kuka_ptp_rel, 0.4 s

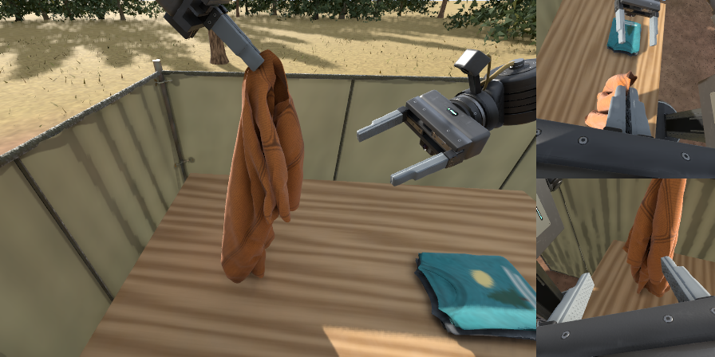R joints 103 58 -78 106 -43 54 -116, 471 -182 1181, -15 91 -40, 93 26 25, 87. L joints 131 20 -92 74 -60 57 -98, 517 11 1308, -8 -70 -71, -99 11 0, 3. Torso joints 667. Base. Head -1 36. Camera 138 -2 1379, 81 -1 -59, -2 -100 0

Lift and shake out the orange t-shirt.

R: PTP_REL {A1 -8.82, A2 3.64, A3 6.70, A4 2.34, A5 10.95, A6 -6.15, A7 15.39}
R: GRIP(81.0)
L: PTP_REL {A1 0.01, A2 -0.01, A3 0.05, A4 0.05, A5 -0.01, A6 -0.05, A7 0.06}
L: GRIP(1.5)
